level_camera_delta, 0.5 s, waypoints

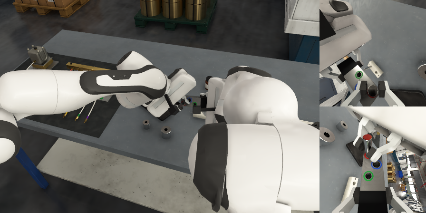R 124 671 681, -58 37 72, 8 -86 51, 38. L 46 667 670, 67 74 -5, -74 65 -17, 19. Camera 824, -4 71 71, 100 6 0

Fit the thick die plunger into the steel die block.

R500498500500500501490 L499499499499501499481
